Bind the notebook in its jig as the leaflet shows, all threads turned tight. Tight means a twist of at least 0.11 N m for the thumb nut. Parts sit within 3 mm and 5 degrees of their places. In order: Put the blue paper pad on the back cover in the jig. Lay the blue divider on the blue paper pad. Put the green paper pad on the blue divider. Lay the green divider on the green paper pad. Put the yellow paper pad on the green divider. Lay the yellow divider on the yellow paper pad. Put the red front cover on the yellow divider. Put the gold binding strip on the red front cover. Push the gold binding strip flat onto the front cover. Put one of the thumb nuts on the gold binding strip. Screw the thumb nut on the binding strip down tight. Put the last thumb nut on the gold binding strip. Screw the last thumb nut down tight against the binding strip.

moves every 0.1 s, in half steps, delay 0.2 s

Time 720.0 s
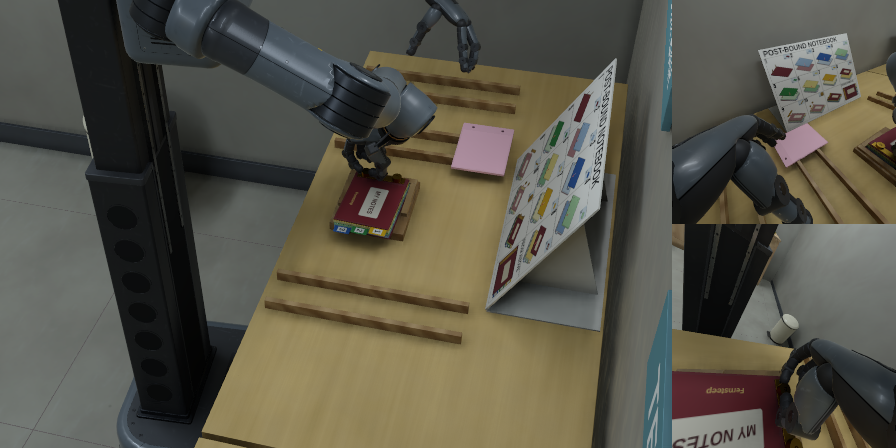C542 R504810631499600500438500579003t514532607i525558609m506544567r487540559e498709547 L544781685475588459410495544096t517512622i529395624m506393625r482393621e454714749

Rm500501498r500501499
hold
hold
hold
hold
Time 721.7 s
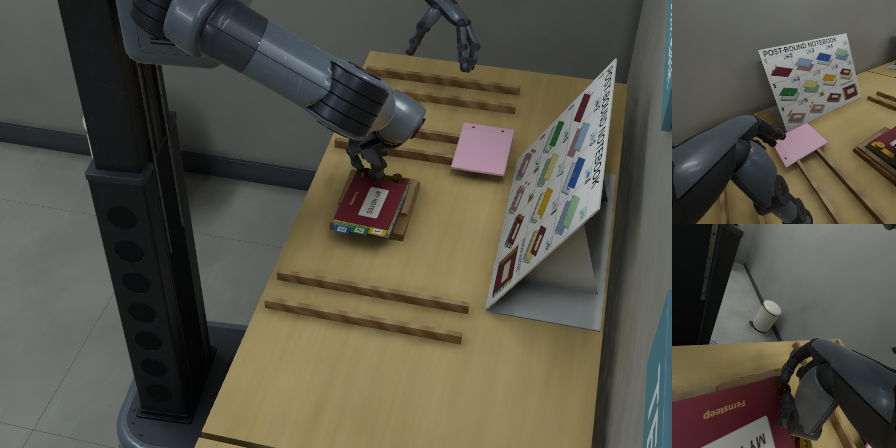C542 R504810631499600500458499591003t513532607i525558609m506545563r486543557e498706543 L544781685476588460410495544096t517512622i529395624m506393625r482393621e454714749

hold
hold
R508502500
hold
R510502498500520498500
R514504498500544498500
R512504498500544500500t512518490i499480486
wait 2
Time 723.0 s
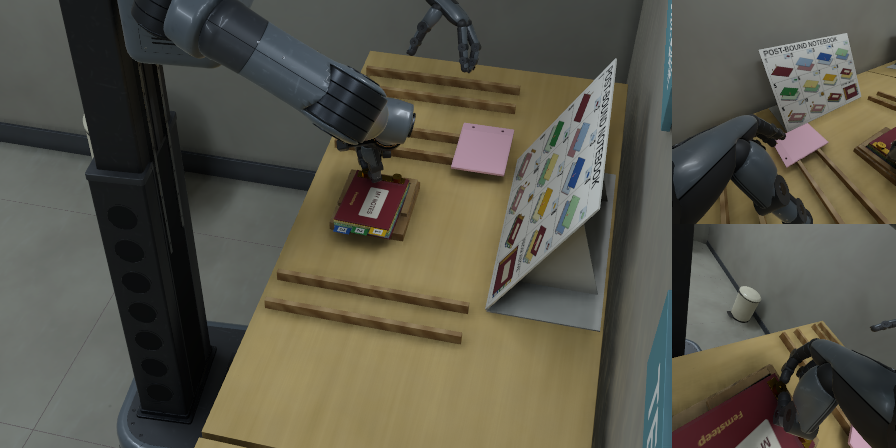C542 R506810631500600500482500598004t517532607i525558609m506545563r486543557e496706540 L544781685475588459410495544096t517512622i529395624m506393625r482393621e454714749

hold
hold
hold
hold
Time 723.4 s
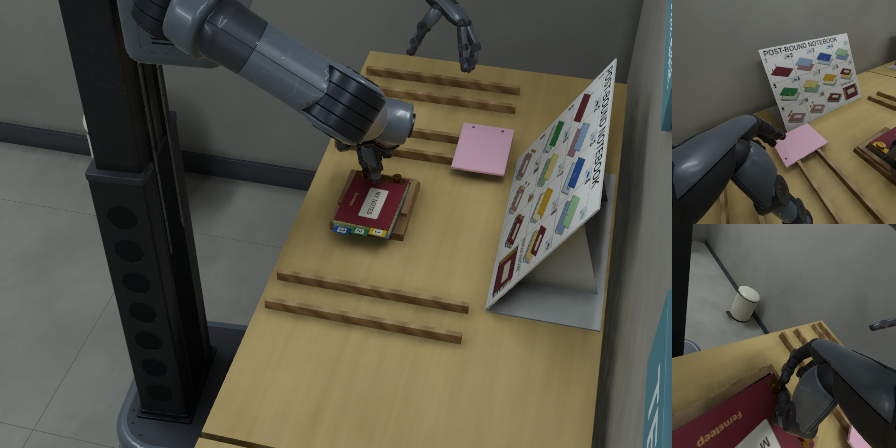C542 R506810631500600501482499598004t518531608i525558609m506545563r486543557e496706540 L544781685475588459410495544096t517512622i529395624m506393625r482393621e454714749

hold
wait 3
R496504496t503510495i499490494
R494504496t500501500i500499500
Rt500499500i500501500
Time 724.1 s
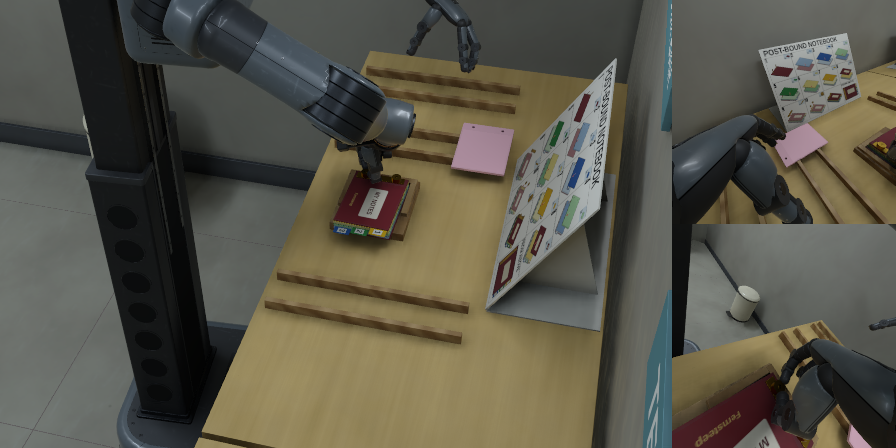C542 R506810631500600500482499598004t519531608i525558609m506545563r486543557e496706540 L544781685475588459410495544096t517512622i529395624m506393625r482393621e454714749

Rt500498500i500502500
Rt500497500i500503500
Rt501497500i500503500
Rt500491501i501510500m500499504r500498504
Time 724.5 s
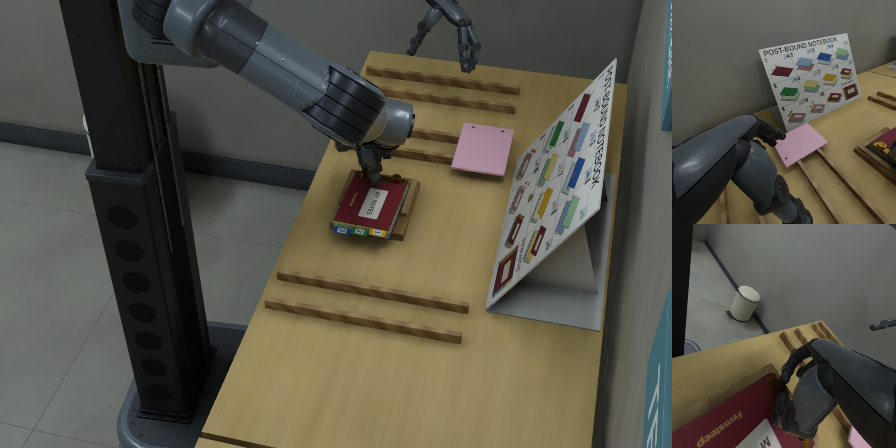C542 R505810630500600500482500598006t518530608i525559609m506545563r486543557e496706539 L544781685475588459410495544096t517512622i529395624m506393625r482393621e454714749

Rt499492500m500500506r500498506
Rt499497500m500500506r500498507
Ri500502500m500500506r500499505
Rt499502500m500500505r500499504
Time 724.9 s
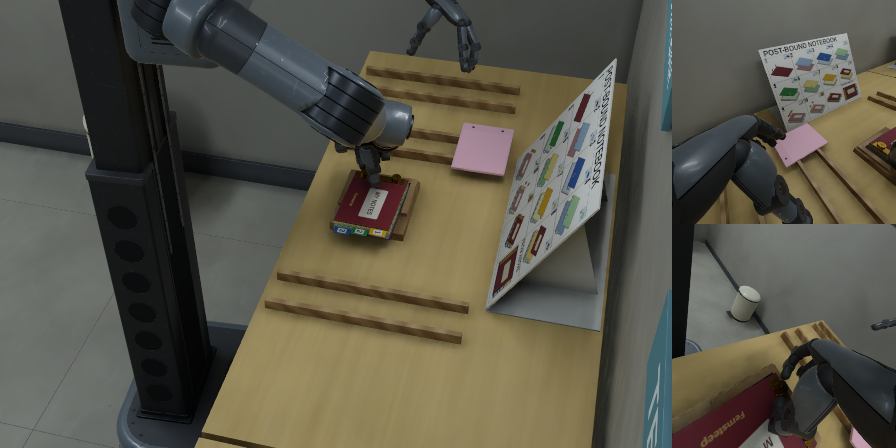C542 R505810630500600500482500598019t518521608i526569609m506544568r487541561e496706539 L544781685475588459410495544096t517512622i529395624m506393625r482393621e454714749

Rm500499504
hold
Rr500500501
Rm500500501
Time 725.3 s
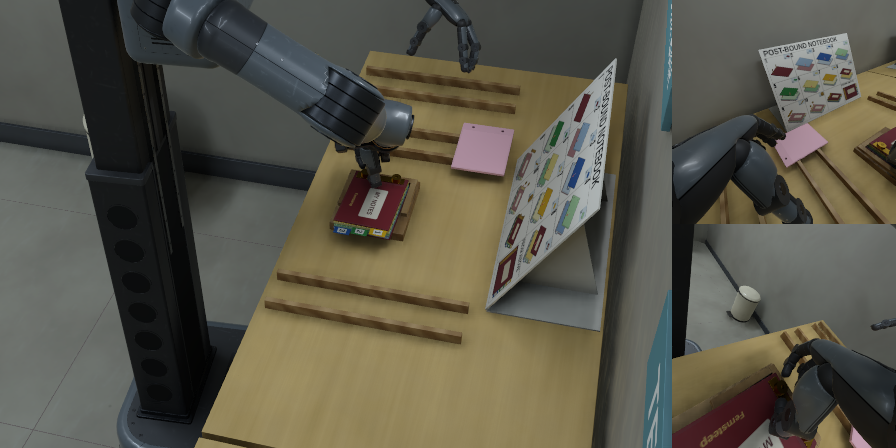C542 R505810630500600500482500598017t517523608i526569609m506544575r487540567e496706539 L544781685475588459410495544096t517512622i529395624m506393625r482393621e454714749

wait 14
R496498498t500503500i500497500
R492496498t500501500i500499500
Rt501504499i500497499m500500498r500500499
Rt500503500i500496500m500501500r500501500
Rt500509500i500495500m500500501
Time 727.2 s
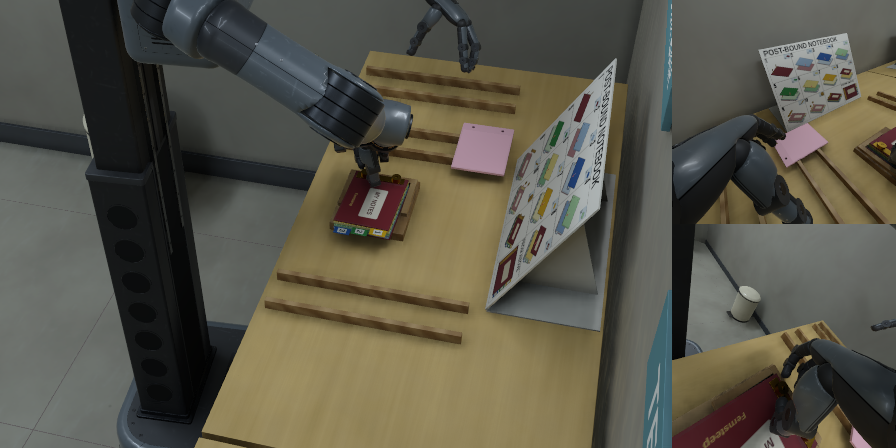C542 R504810630500600500482500598014t517525608i526568609m506544575r487540567e495707539 L544781685475588459410495544096t517512622i529395624m506393625r482393621e454714749

Ri500496500m500500501r500500501
Rt500498500i500495500
Rt500494499i499495500
Rt500498499i500498499m500500499r500500499
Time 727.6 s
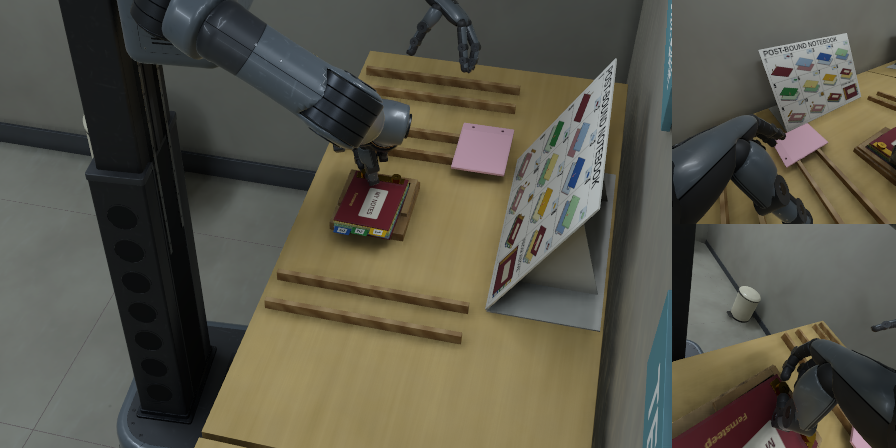C542 R504810630500600500482500598006t517531608i525563609m506544575r487540567e495707538 L544781685475588459410495544096t517512622i529395624m506393625r482393621e454714749

Rt501503498i500497497m500500497r500500497
R500500498t501507498i500496497
Rm500500497r500500497
Ri500496499m500500497r500500497
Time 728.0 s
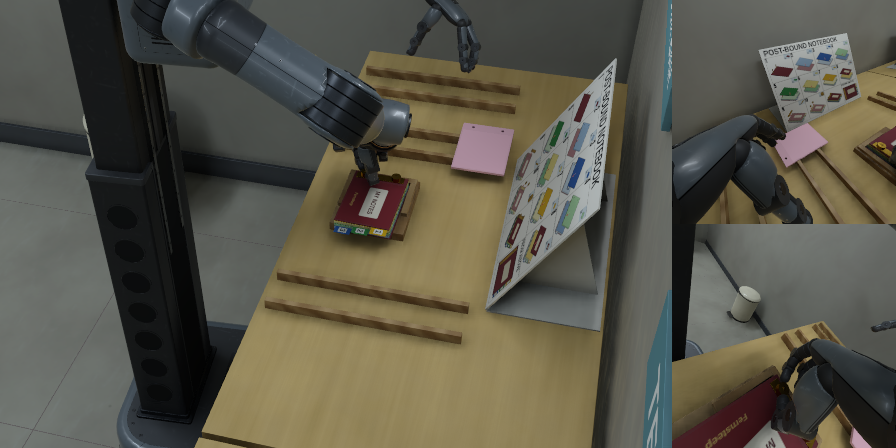C542 R504810630500600500482500598007t517528607i525560608m506544574r487540566e495707539 L544781685475588459410495544096t517512622i529395624m506393625r482393621e454714749

Rt500501500i500498500m500500497r500500497
R500500500m500500497r500500497
R502500502m500500497r500500497
R502500504t500503500i500496499m500500497r500501498
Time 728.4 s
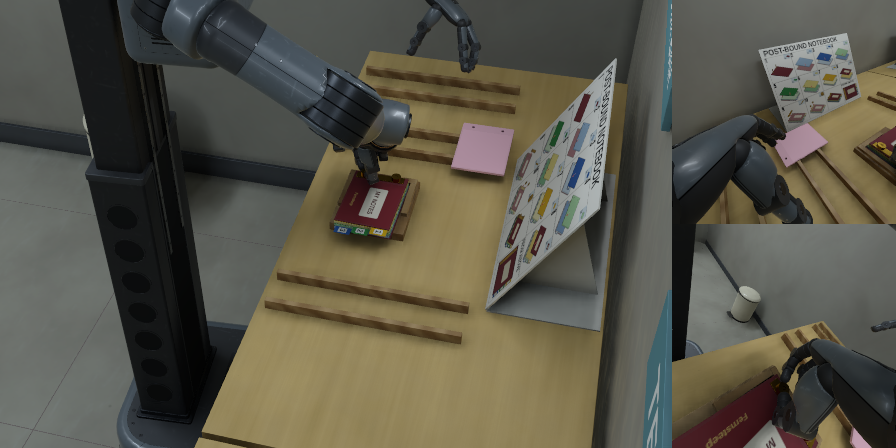C542 R504810630500600500482500598005t518531607i525560608m506544570r487540562e495707538 L544781685475588459410495544096t517512622i529395624m506393625r482393621e454714749

R502500506
R502500506r500501499
R500502506i500498499
R500502504t500501500i500499500
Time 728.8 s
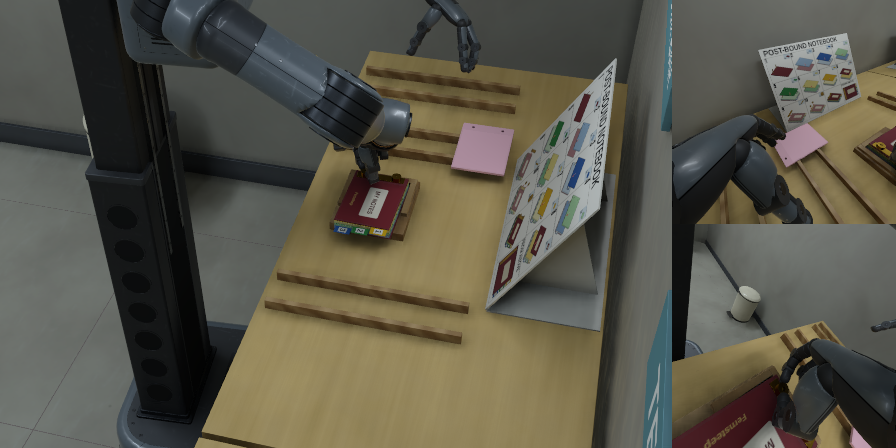C542 R505810631500600500482500598005t517530607i525559608m506544567r487541559e495707539 L544781685475588460410495544096t517512622i529395624m506393625r482393621e454714749

Rt500499500i500501500r500499501
Ri500502500
Rt500498500i500503500
Rt500497500i500503500
Rt500494501i501507500m500500502r500500501
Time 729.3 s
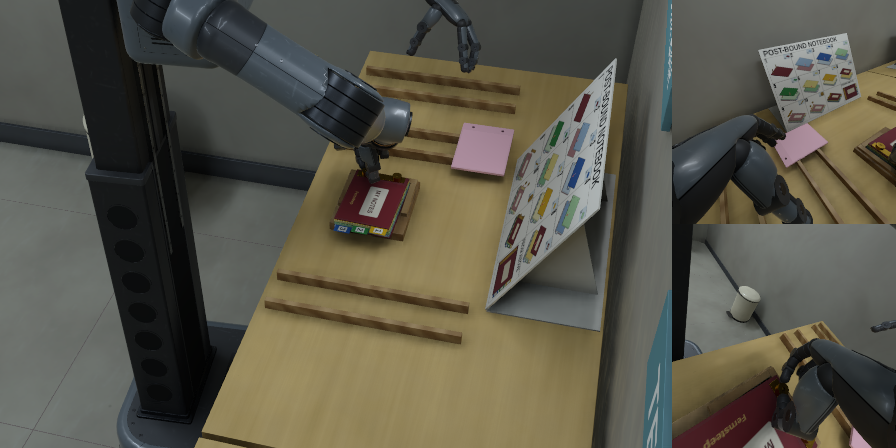C542 R505810631500600500482500598007t517528608i525560608m506544566r487541559e495707539 L544781685475588460410495544096t517512622i529395624m506393625r482393621e454714749

R500500500t500492500i501508500m500500505r500500504
Rt500496500m500500506r500500505
Rt500500499m500500506r500500505
Rt500502500
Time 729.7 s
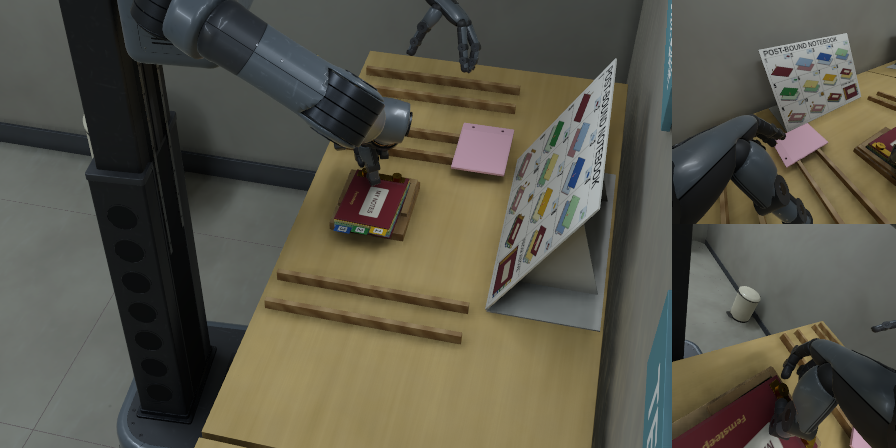C542 R505810632500600500482500598019t517521608i526568608m506544571r487540563e495707540 L544781685475588459410495544096t517512622i529395624m506393625r482393621e454714749

Rr500500502
Rm500500501
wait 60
R500486500t500499500i500502501
R504474498
